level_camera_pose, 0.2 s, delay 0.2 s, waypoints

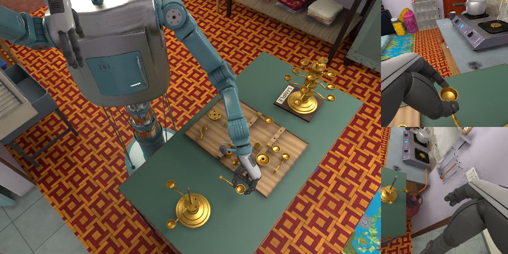R -331 484 579, 0 100 0, 15 0 -99, 96, tips 15 -12 123, 21 106 124, 4 106 125. L 122 962 349, -35 83 -43, -81 -5 58, 17, tips 15 -24 124, 15 -67 125, 6 -45 63. Base. Camera 1939, -5 84 54, 100 7 0
R417621395500600500515500401096t500500500i500500500m500500500 L530741337465583457419495558017t500500500i500500500m500500500 B500500500

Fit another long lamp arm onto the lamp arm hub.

L507739315456573448425503566003t502481495i503518495
